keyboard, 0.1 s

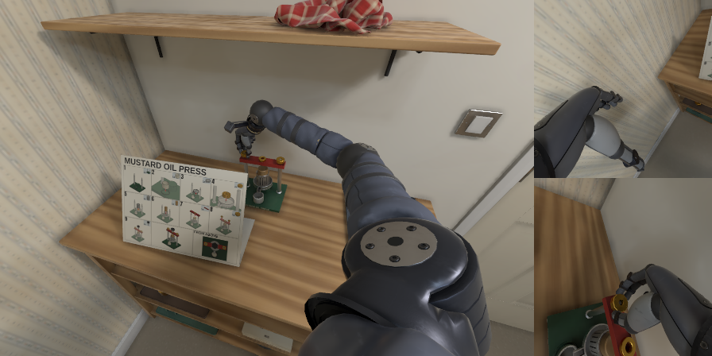R -84 477 696, 0 100 -1, -54 0 84, 24, tips 14 27 124, 23 66 125, 6 65 124, -10 40 59, -21 40 54. L -543 240 75, 0 100 0, 73 0 -68, 96, tips 15 12 123, 21 -106 124, 4 -106 125, -13 -107 122, -28 -104 102. Base. Head -47 41. Camera 668, 0 66 75, 100 0 0

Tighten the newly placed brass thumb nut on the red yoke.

R> e11 x15 thumb 1 2 -1 index 0 -1 0 little 0 0 -1
